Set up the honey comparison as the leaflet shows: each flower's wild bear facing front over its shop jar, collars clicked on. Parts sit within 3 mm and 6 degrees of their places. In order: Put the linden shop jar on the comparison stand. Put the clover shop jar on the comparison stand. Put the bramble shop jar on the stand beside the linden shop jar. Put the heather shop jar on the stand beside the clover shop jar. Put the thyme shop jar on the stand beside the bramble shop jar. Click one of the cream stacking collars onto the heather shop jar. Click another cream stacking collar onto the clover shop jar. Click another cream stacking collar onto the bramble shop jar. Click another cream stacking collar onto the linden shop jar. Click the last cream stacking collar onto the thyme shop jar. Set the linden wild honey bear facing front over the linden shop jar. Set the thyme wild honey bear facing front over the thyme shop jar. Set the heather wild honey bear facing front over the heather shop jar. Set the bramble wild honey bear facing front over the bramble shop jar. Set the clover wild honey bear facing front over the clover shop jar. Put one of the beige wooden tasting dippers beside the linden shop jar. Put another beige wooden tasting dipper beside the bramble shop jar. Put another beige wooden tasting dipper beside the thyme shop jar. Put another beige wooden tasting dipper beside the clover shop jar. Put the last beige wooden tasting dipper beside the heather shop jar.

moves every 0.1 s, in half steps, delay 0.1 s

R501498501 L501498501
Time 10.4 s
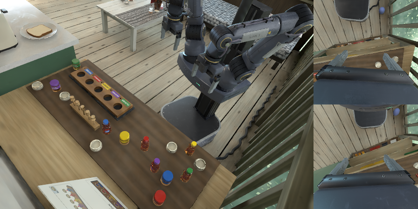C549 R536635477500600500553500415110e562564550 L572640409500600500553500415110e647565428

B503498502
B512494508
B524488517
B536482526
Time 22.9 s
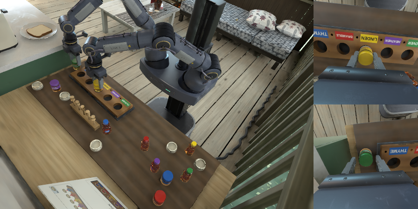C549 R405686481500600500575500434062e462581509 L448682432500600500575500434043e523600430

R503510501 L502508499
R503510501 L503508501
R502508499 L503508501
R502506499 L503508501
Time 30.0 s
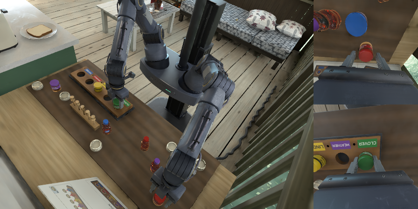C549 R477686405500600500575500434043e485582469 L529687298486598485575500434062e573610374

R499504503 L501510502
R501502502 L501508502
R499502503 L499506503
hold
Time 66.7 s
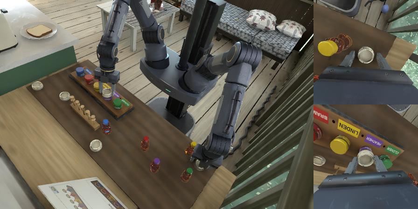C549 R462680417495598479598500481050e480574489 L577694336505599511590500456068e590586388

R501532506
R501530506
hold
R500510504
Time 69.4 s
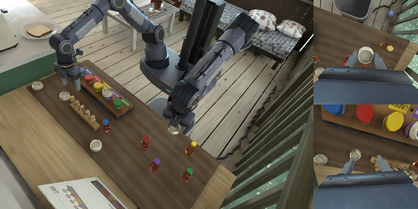C549 R416677419499600497592499460069e463591478 L539662362507599510588499452050e586571407

R460556502 L386500583
R484532500501502502500 L384500584500504500500
R500512500 L384504584501504502500
L385512581501504502500
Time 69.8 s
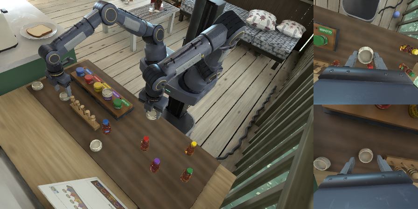C549 R406688419501600500590499456069e457603473 L519662376507599510586499449050e574572409

L388524579501504502500
L387536580498506501500
R501498502 L392542577
L404544570501504502500
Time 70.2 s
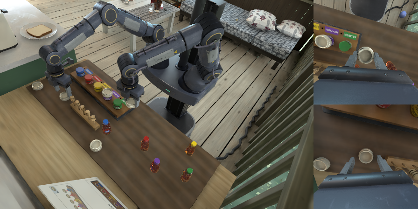C549 R406689419500600500590500456069e457603473 L492666395507599510584499446050e557578412

L434540549
L465530524
L488516507
L498508501
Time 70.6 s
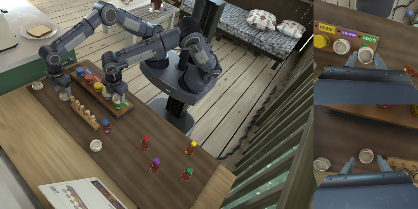C549 R406689419500600500590500456069e457603473 L477674405508599510583500445050e543585415

L502504499498500501500
L504502500
hold
hold
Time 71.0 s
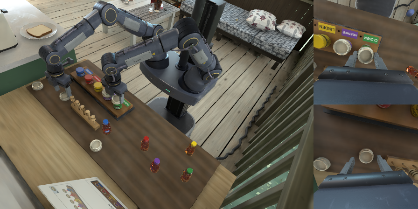C549 R406689419500600500590500456069e457603473 L476676406507599510583500445050e543585415

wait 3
R504498500 L503500498
hold
hold
L504498500
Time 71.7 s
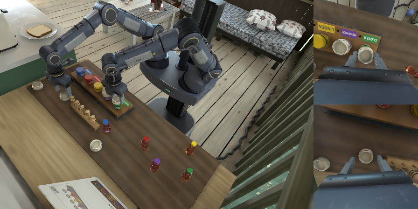C549 R406689419500600500590500456069e457603473 L477676405507599510583500445050e543585415

hold
R503500501 L503498501
R502512499 L504502503
R502524499 L505508504
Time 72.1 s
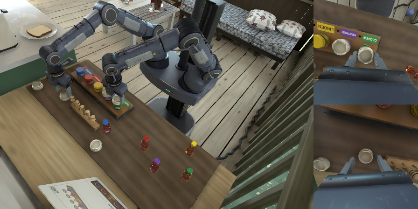C549 R406689419500600500590500456069e457603473 L477676405507599510583500445050e543585415

R502526499 L504514503
R503522501 L503520501
R501514502 L503524501
R501508502500500500469 L504524503
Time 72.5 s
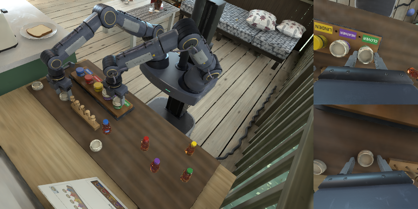C549 R406694419500600500590500456069e456605472 L477680406507599510583500445050e542586414

L505524502
L505530502
R502500499 L505530502
hold
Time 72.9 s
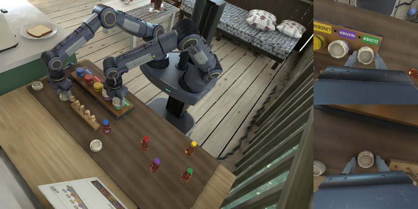C549 R406695419500600500590500456060e456606472 L477681406506599510583500445051e542586414

L505512502
L503500501502502499511
L503496501
L503492501
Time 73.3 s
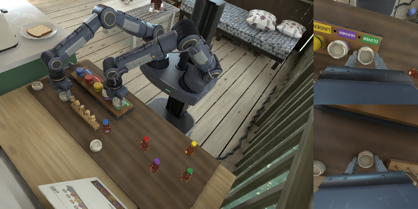C549 R406695419500600500590500456050e456606472 L477681406507599510583500444050e541587414

hold
hold
hold
hold
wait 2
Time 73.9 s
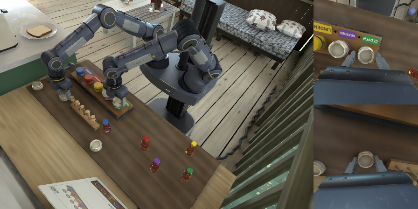C549 R406695419500600500590500456050e456606472 L477681406507599510583500444062e542586414

R503480501 L503480501
R506458503 L502460499500500500507
R520428519 L500440491498500501500
R537408537 L493434476495502503500
